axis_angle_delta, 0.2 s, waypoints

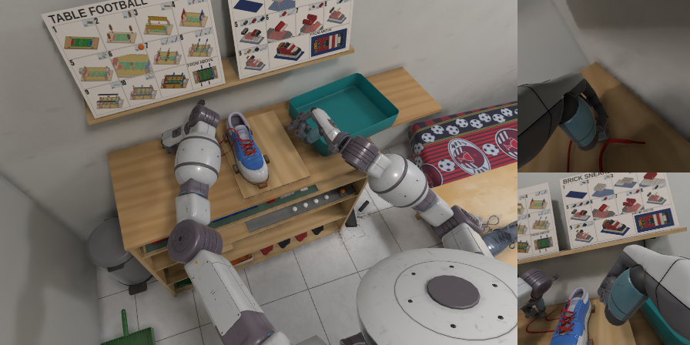R 808 -103 985, 52 63 -58, 85 -33 41, 0, tips 30 55 100, 26 60 154, 8 54 93. L 1027 283 779, 14 4 -99, -18 -98 -6, 0, tips 24 -49 133, 28 -65 136, 9 -54 82. Base. Camera 176 271 1826, 51 -20 -84, -37 -93 0

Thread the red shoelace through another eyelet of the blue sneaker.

right position: 0.0 0.0 0.0; thumb: 0.0 0.0 0.0; index: 0.0 0.0 0.0; middle: 0.0 0.0 0.0
left position: 0.0 0.0 1.1; rotation: 0.08 0.78 -0.62 0.1; thumb: 0.1 -0.8 -0.4; index: 0.1 0.8 -0.5; middle: 0.0 -0.1 -0.2
base: 0.0 0.0 0.0
